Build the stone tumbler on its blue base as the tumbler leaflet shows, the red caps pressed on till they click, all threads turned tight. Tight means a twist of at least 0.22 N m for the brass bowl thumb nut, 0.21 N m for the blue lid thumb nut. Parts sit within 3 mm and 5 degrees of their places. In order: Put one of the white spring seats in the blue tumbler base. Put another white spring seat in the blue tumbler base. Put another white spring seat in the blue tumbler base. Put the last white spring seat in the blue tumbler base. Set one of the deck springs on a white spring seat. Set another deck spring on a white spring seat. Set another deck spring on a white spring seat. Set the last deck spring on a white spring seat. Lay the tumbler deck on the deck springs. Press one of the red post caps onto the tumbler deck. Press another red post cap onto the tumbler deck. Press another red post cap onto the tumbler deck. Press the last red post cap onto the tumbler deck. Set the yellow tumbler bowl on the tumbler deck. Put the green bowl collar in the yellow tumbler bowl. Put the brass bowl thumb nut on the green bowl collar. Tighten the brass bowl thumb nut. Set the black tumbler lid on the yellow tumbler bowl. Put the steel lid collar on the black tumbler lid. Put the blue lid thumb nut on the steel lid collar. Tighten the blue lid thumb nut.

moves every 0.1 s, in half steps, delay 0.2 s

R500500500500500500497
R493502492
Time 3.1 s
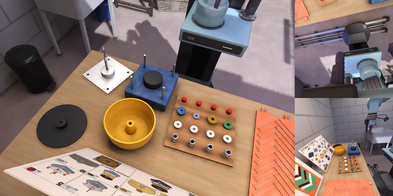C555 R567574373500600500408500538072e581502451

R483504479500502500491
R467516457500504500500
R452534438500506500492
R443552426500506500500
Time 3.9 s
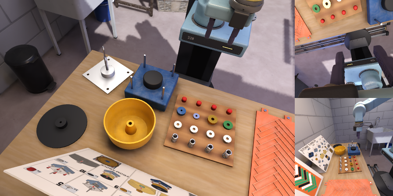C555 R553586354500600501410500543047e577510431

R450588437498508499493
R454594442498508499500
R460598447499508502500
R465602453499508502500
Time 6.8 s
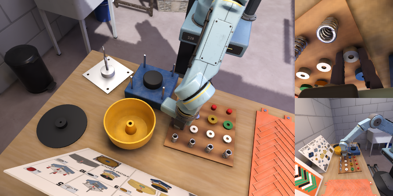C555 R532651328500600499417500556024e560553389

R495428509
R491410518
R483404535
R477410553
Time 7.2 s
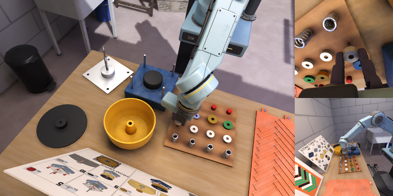C555 R531642328500600499417500556024e561548392

R467424576
R459440592
R452460605
R450476611
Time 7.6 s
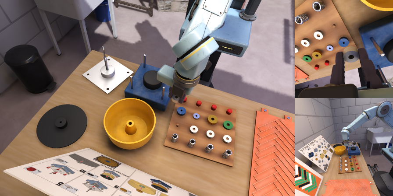C555 R526623340500600499417501556024e561533403

R448490614
R448502614
R449516612
R453524603
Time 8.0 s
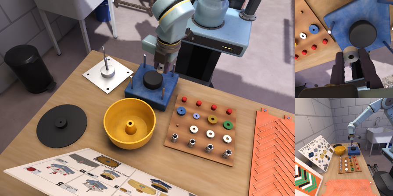C555 R515617363500600499417501556024e556521418

R468526574
R480524545
R491514521
hold
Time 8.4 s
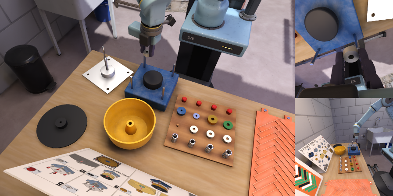C555 R505621384500600499417501556024e550517427

R500500500
hold
hold
R498504499
R498508499
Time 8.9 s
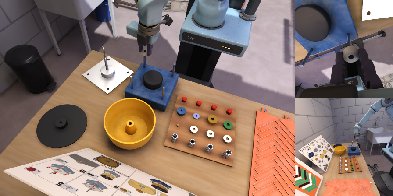C555 R504623387500600499417500556024e549517428

R500510497
R501512498
R500512500
hold
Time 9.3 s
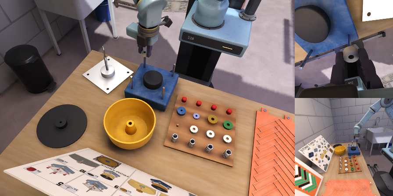C555 R503625387500600499417500556024e549518427

R500502500
hold
hold
R500522500
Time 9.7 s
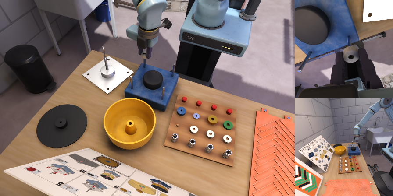C555 R503626387500600499417500556024e548519426

R500546500
R500558500
R500556500499500502500
R500542500
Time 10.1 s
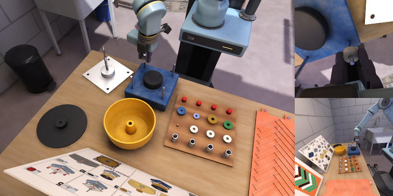C555 R503633387500600500417500556023e546521424

R502526501500500500510
R502512501500500500509
hold
hold
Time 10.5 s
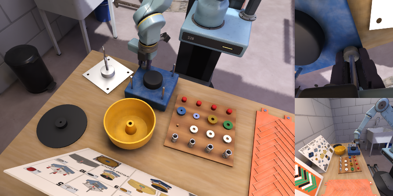C555 R504641387500600499417500556030e543525420

hold
hold
R501480498e513490503
R502460497e524480511
R502436497
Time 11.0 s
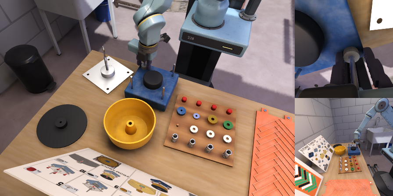C555 R504641387500600499417500556032e543526420

R502424497
R506428489
R514446475
R533462447
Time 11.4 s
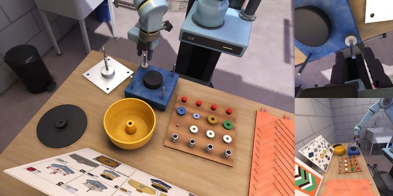C555 R504626386499600499417500556032e549520425

R551476421
R561490401
R563500395
R568508393
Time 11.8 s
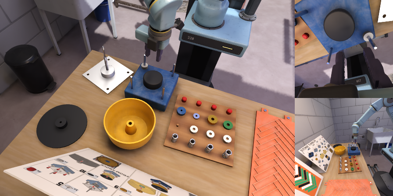C555 R513619373500600499417500556032e555518424

R566518395
R566526395
R565534396
R563546399
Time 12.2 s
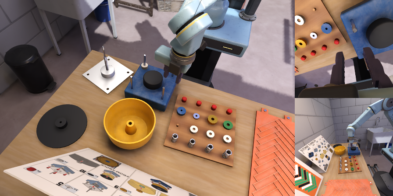C555 R528621350500600500417500556032e562525412

R557558407
R547570423
R537576443
R521568466
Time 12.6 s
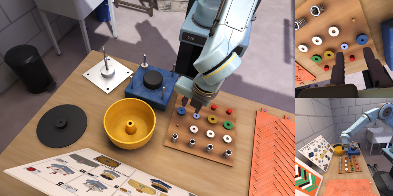C555 R541632329500600500417500556032e568538397

R509552485
R500526497
R497510500500500500500
hold
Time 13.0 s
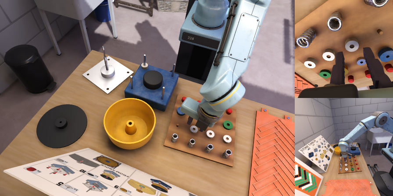C555 R545645323500600500417500556032e569550389

R500500500
R500502500
R500514500
R500526500501500498497
R497526500
